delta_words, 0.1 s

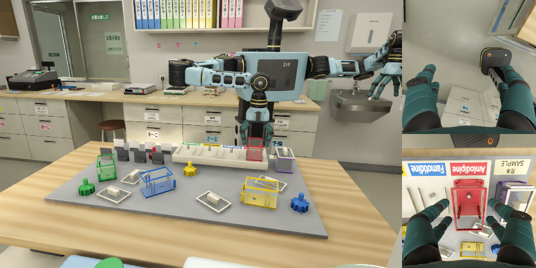R 210 321 823, 0 100 -1, 98 0 -19, 67, tips 19 -42 131, 19 41 131, -19 41 131, -19 -41 131. L 797 172 985, 0 100 0, -99 0 -15, 112, tips 19 66 131, 19 -66 131, -19 -66 131, -19 66 131. Base. Camera 1281, 0 34 94, 100 0 0

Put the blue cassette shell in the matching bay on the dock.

R left 7 up 23 near 4 cw 1 open 5t500497500i500503500m500503500r500497500 L right 0 tipaway 0 B500500500
